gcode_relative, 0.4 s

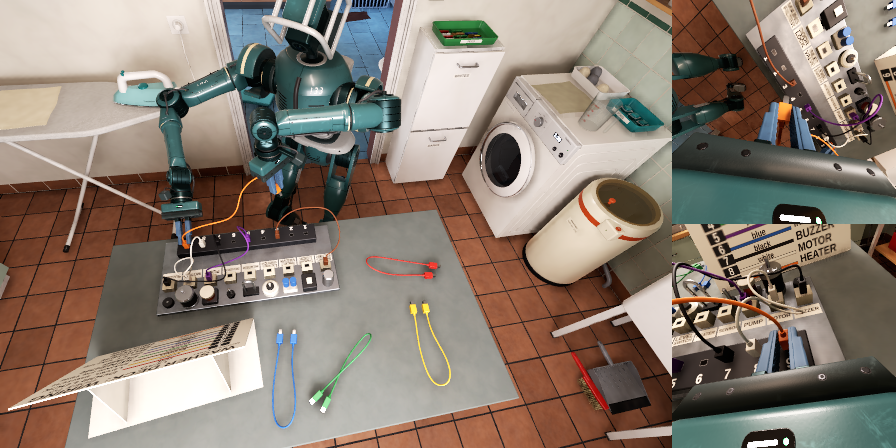R 665 -140 73, 73 49 -47, 55 -84 -1, 13. L 480 104 265, 2 7 -100, 98 -22 1, 17. Base. Camera 987 460 968, -54 -18 -82, -39 92 6

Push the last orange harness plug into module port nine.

T1 G91 G1 X-1.3 Y0.3 Z-9.5 A0.2 B0.1 C0.1 S0.0
T2 G91 G1 X0.0 Y0.0 Z0.0 A0.0 B0.0 C0.0 S0.0
